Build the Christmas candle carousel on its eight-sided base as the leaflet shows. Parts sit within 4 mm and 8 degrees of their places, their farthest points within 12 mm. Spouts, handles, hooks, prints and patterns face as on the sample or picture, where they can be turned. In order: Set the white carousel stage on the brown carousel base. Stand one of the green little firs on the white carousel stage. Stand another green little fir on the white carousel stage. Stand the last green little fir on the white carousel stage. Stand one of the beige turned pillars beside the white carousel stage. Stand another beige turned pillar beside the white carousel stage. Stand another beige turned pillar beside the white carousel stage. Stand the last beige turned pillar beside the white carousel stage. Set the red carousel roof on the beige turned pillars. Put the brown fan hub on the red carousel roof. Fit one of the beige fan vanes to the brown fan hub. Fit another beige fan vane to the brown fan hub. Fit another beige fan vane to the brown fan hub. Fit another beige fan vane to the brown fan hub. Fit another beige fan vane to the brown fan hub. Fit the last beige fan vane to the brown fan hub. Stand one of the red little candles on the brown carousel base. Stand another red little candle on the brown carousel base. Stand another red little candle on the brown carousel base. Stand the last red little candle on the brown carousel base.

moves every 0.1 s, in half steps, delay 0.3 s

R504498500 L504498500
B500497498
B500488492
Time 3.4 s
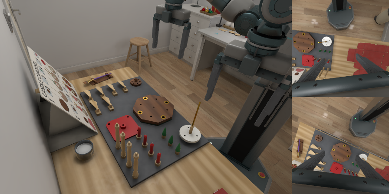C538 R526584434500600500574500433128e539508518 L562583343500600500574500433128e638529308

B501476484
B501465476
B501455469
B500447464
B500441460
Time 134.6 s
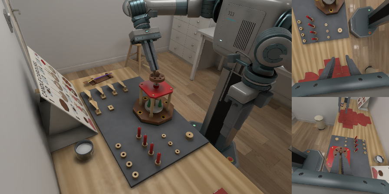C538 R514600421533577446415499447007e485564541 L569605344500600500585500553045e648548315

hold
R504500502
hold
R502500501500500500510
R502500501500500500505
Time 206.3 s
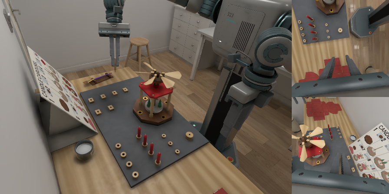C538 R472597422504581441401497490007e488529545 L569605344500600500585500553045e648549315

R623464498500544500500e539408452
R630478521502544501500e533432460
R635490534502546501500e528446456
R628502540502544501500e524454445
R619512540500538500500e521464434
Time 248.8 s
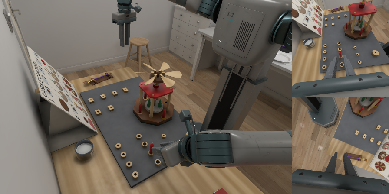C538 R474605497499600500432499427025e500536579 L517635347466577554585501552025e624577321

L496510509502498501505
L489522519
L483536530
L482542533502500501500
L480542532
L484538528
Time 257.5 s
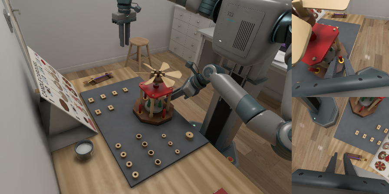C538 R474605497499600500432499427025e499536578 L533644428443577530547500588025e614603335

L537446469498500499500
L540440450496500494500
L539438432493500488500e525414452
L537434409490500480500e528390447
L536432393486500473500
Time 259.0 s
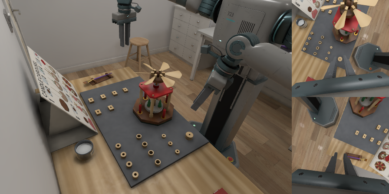C538 R474605497499600500432499427025e499536579 L552614382475596513547501588025e632562317

L561474383487498476500
L553476395488498483500
L541480415
L530486439495500496500
L517490464
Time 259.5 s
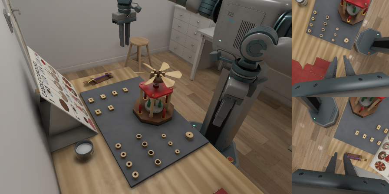C538 R474605497499600500432499427025e499536579 L565607354497600502547500588025e641555315

hold
hold
L503498499
hold
hold
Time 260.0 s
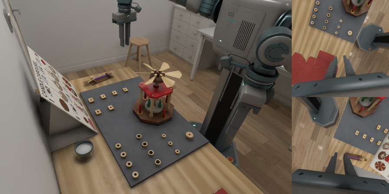C538 R475605497499600500432499427025e499536579 L570605344500600499547501588025e648553315

hold
hold
L501500503
hold
hold
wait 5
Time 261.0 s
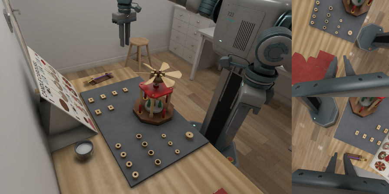C538 R474605497499600500432499427025e499536578 L570605344500600499547501588025e648553315

hold
hold
hold
hold
hold
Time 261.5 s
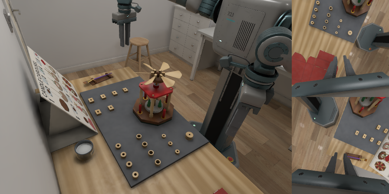C538 R475605497499600500432499427025e499536579 L570605344500600499547501588025e648553315

done
